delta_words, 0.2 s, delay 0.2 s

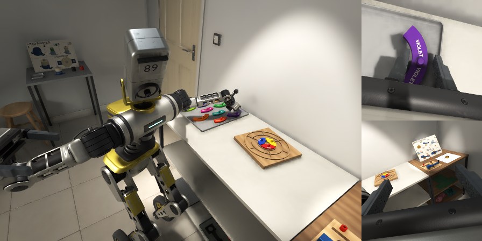R -321 335 356, 100 7 1, 2 -3 -100, 110. L 428 743 1259, 58 75 33, 50 0 -86, 40. Base. Camera 786, 1 55 83, 100 -3 0

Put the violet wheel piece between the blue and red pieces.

R right 0 L down 10 tipaway 0 B500500500
